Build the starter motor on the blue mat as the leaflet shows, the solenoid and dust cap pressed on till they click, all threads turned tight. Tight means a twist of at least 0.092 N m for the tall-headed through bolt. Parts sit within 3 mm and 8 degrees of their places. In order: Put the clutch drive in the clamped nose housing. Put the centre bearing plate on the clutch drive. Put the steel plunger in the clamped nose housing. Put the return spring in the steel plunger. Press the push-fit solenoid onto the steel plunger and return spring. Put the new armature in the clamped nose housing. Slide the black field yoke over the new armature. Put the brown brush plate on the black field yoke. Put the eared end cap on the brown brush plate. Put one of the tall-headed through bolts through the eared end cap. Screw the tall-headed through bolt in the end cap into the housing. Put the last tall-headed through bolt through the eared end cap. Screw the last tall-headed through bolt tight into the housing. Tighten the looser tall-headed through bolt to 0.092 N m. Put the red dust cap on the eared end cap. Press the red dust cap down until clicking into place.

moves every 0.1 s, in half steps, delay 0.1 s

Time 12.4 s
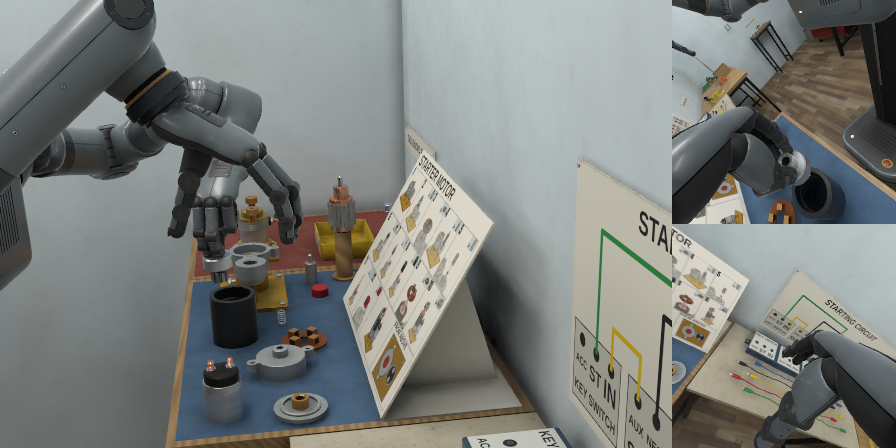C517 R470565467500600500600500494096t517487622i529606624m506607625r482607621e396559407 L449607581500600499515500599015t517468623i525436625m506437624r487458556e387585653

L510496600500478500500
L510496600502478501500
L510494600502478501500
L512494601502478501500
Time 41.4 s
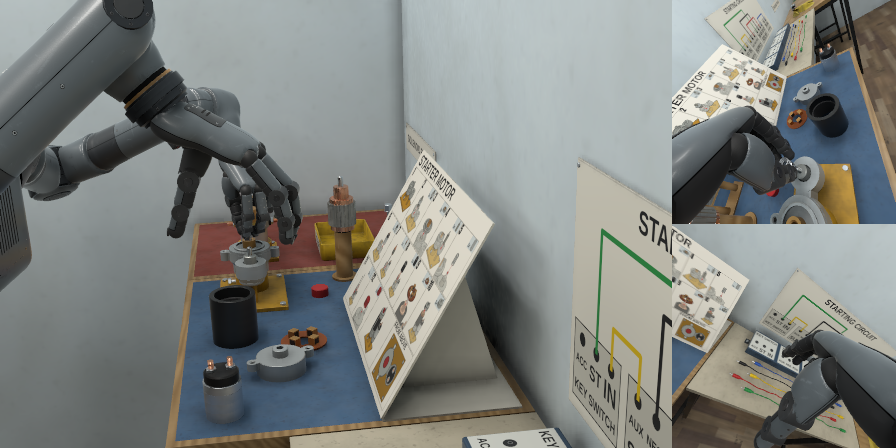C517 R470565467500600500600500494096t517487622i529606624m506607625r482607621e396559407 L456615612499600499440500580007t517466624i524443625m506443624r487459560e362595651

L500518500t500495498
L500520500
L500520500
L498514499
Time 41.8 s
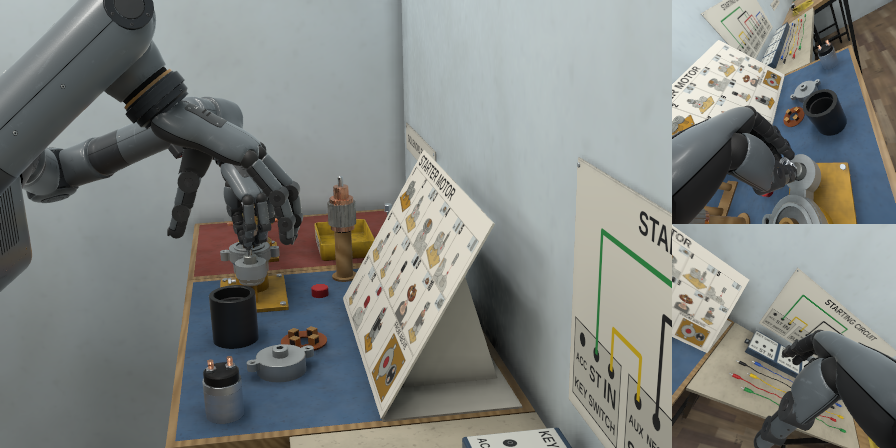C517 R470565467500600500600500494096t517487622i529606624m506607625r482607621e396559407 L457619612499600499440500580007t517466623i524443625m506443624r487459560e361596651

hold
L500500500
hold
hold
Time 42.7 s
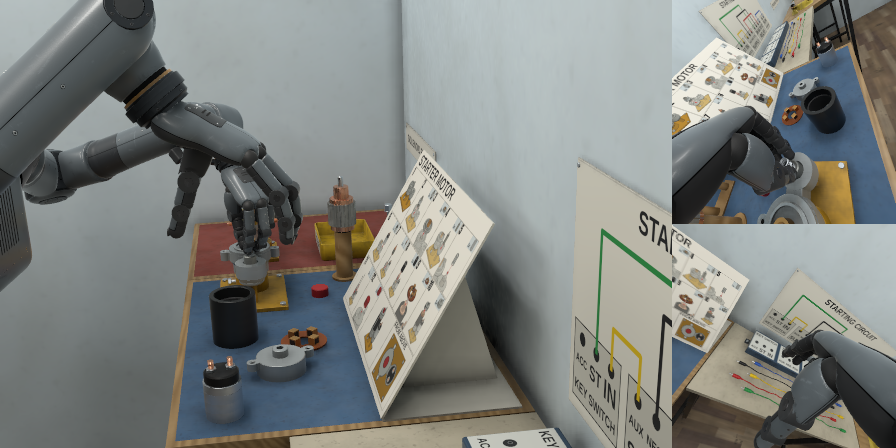C517 R470565467500600500600500494096t517487622i529606624m506607625r482607621e396559407 L456620612499600499440500580008t516468624i524443626m506443625r487459560e361596651

Lt500502499i500497500m500497500
Lt500503500i500497500m500497500
Lt500509500i501489499m500490500r500501503
Lt500513500i501485499m500486500r500501505
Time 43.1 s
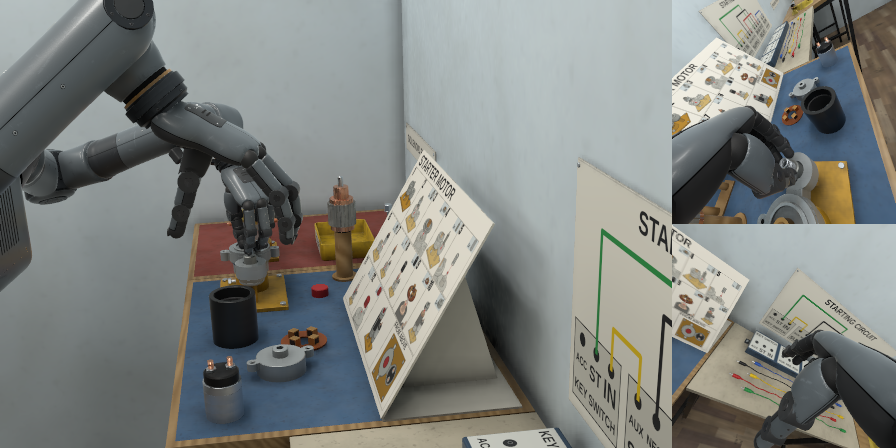C517 R470565467500600500600500494096t517487622i529606624m506607625r482607621e396559407 L456620612499600499440500580021t516473623i525436625m506436624r487460561e361596651

Lt500517500i502482499m500482500r500501505
Lt500519500i502482500m500482500r500500504
Lt500513500i501487500m500486500
Lt500506500m500492500
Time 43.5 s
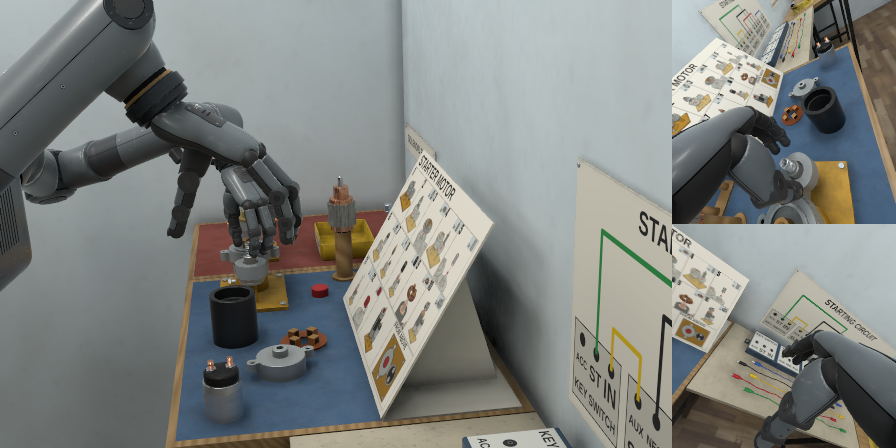C517 R470565467500600500600500494096t517487622i529606623m506607625r482607621e396559407 L456620612499600499440500580058t516492623i527416625m506417624r487460566e361596651

Lr500500501
hold
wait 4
L500488500
L500464497
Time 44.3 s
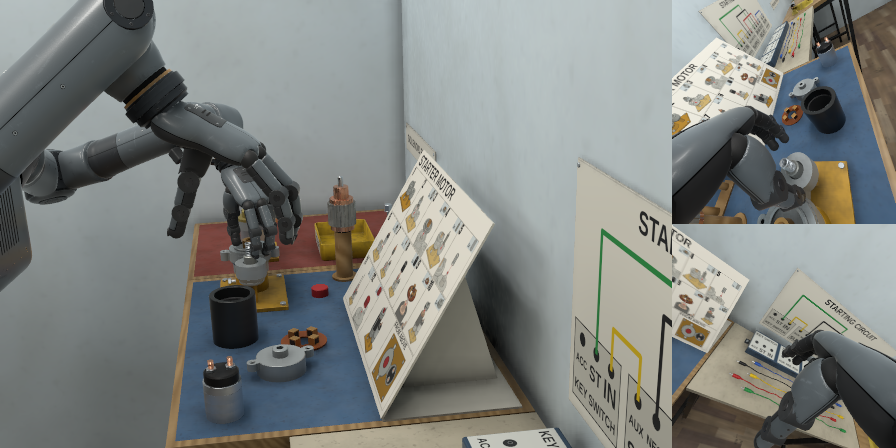C517 R470565467500600500600500494096t517487622i529606623m506607625r482607621e396559407 L456619612499600499440500580062t516493623i527414624m506414624r487460567e361596651

L500448480500506500500
L500446453500512500500
L499462427500518500500
L498488412500522500500
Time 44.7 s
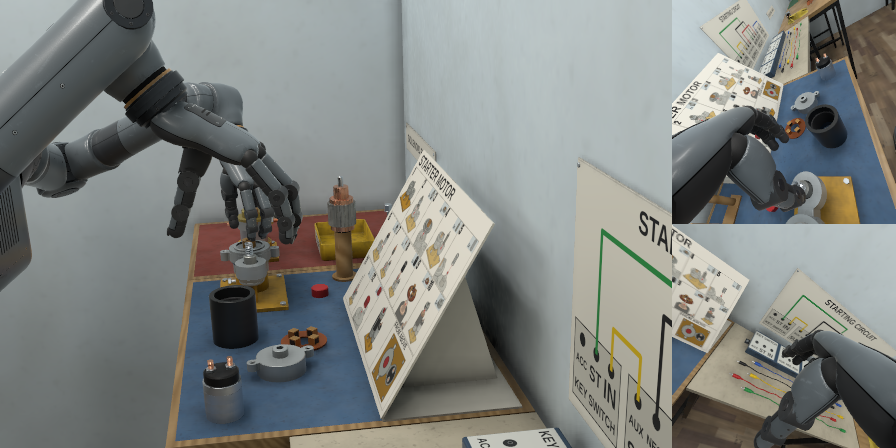C517 R470565467500600500600500494096t517487622i529606624m506607625r482607621e396559407 L456609603499600499446500584062t516493623i527414624m506414624r487460567e368592653

L499504404498524499500
L498510402498526499500
L498510402500526497500
L500510400500526497500
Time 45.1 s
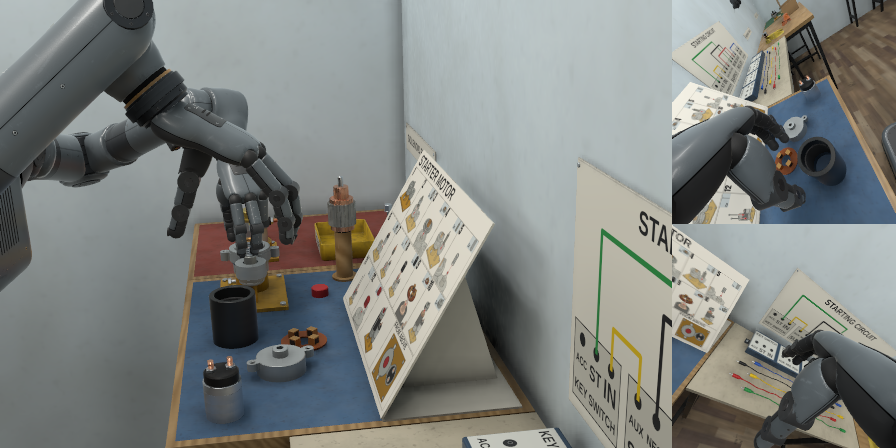C517 R470565467500600500600500494096t517487622i529606624m506607625r482607621e396559407 L456611579499600500466500594062t516493623i527414624m506414624r487460567e380588653

L500510400498524499500
L500510400498524499500
L498510399498526499500
L498510399498526499500
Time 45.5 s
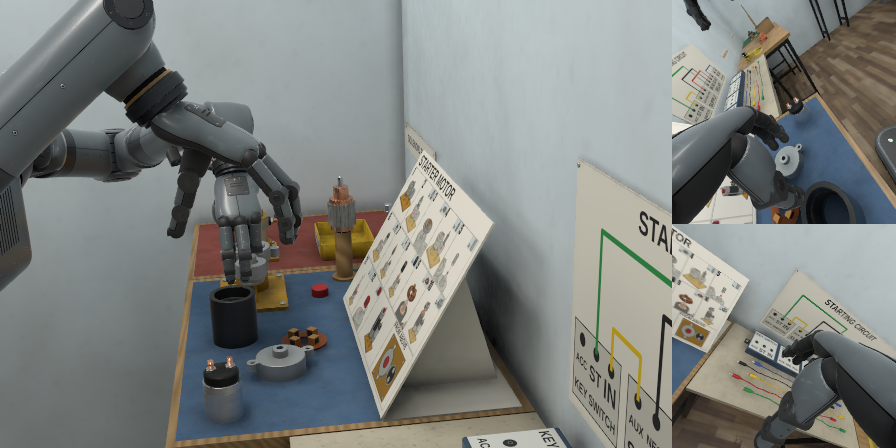C517 R470565467500600500600500494096t517487622i529606624m506607625r482607621e396559407 L456613560499600500482500598062t516493623i527414624m506414624r487460567e398588649

L498510399498526499500
L498510399498526499500
L498510399498526499500
L497510400498524499500
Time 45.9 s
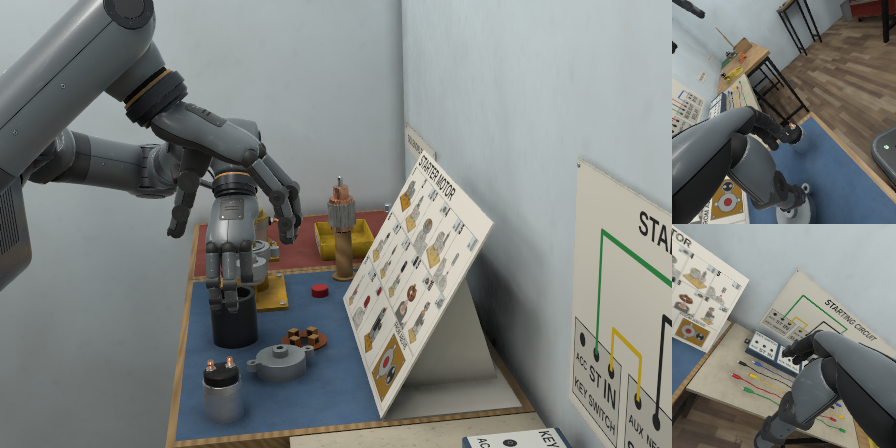C517 R470565467500600500600500494096t517487622i529606624m506607625r482607621e396559407 L456615538499600500501500600062t516493623i527414624m506414624r487460567e417594635

L496512405498524499500
L498516412500522497500
L499522432500516497500
L499528464498508499500
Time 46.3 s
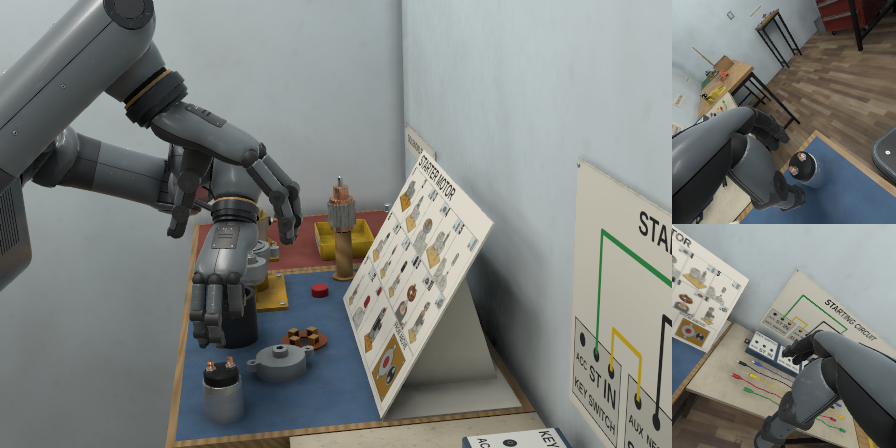C517 R470565467500600500600500494096t517487622i529606623m506607625r482607621e396559407 L455619519500600501517499598062t516493623i527414624m506414624r487460567e429597620

L498526489
hold
L499502502500500500500
hold
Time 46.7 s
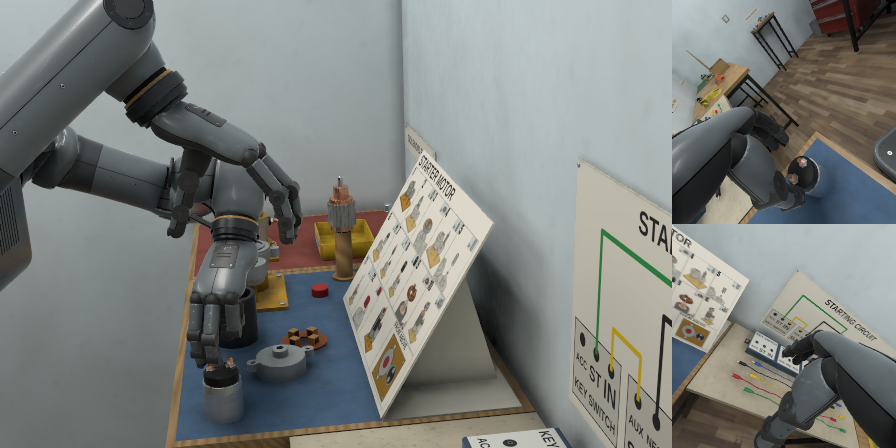C517 R470565467500600500600500494096t517487622i529606624m506607625r482607621e396559407 L455623518500600500519500598062t516493623i527414624m506414624r487460567e428598619

hold
L502518501
L501538506
L499548504
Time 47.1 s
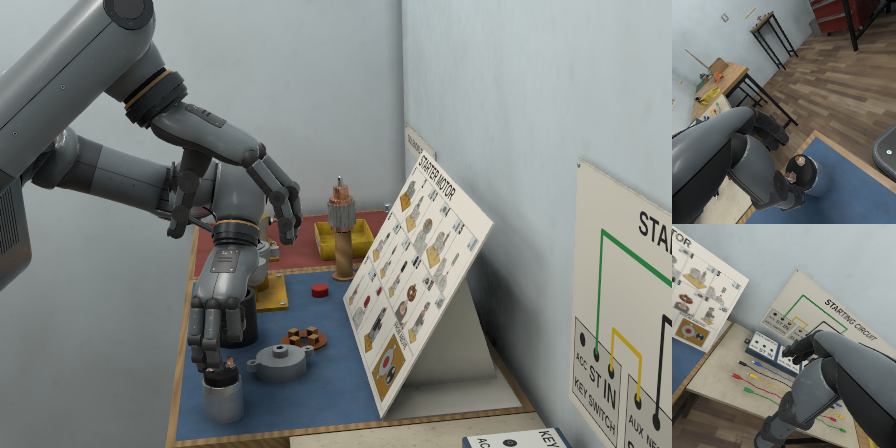C517 R470565467500600500600500494096t517487622i529606624m506607625r482607621e396559407 L455627518500600500519500598062t516493623i527414624m506414624r487460567e427600619

L499548502
L500544500
L500538500
L500520500
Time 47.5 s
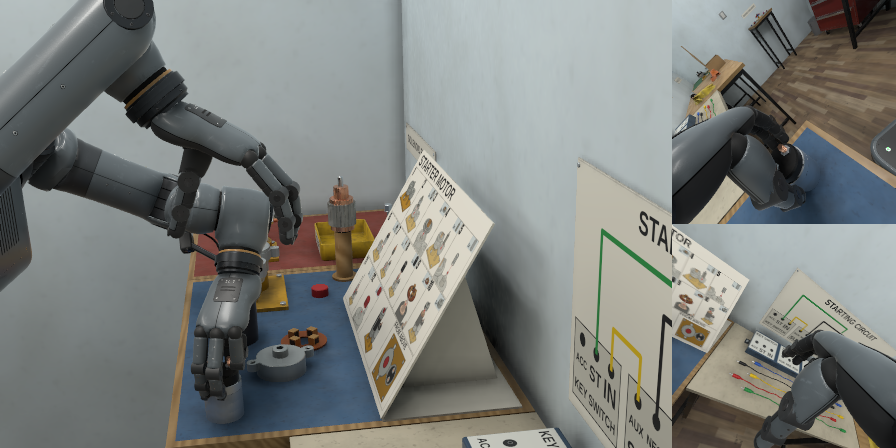C517 R470565467500600500600500494096t517487622i529606624m506607625r482607621e396559407 L455637518500600500519500598062t516493623i527414624m506414624r487460567e424603620

L500506500
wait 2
Lt500496500i500504500m500503500
Lt500494500i499506500m500505500
Lm500505500
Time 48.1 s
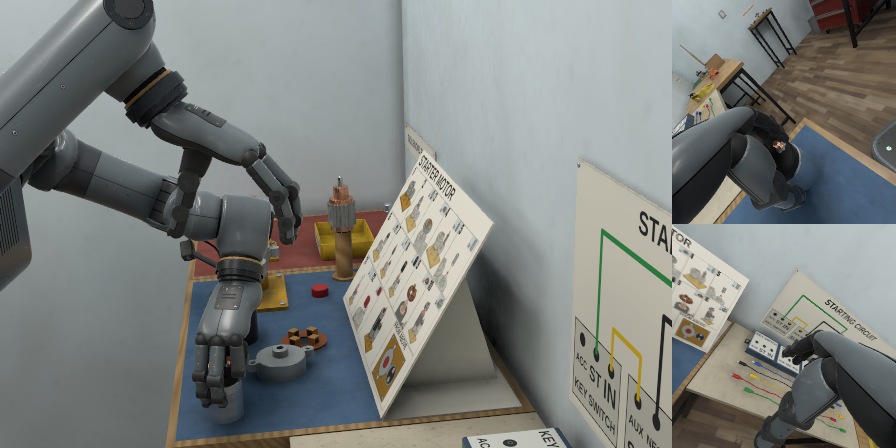C517 R470565467500600500600500494096t517487622i529606624m506607625r482607621e396559407 L455637518500600500519500598057t516490623i527417624m506416624r487460567e424604619

Lt500495500i500505500m500505500
Lt500496500i500505500m500505500
Lt500496500i500505500m500505500
Lt500501500i500500501m500505500
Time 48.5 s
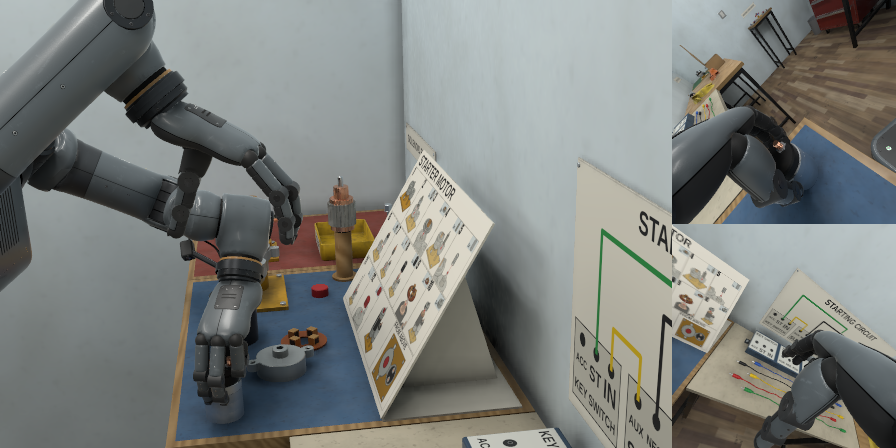C517 R470565467500600500600500494096t517487622i529606624m506607625r482607621e396559407 L455637518500600500519500598048t516486623i526422625m506421625r487460567e424604620

Li500499500m500505500
Lt501491499i500505499m500504499
Lt503470494i499515497m500513496r500500498
Lt505453483i498524494m500522491r500500497
Lt506449479i498526493m500525490
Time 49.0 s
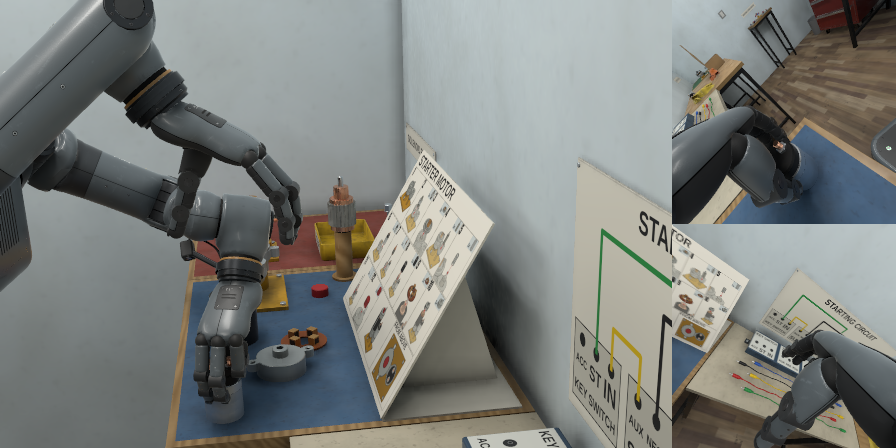C517 R470565467500600500600500494096t517487622i529606623m506607625r482607621e396559407 L455637518500600500519500598043t516484623i526423624m506425624r487460565e424604620

Lt506449478i498528492m500526489r500500497
Li498529492r500500497
hold
Lm500527489r500500497
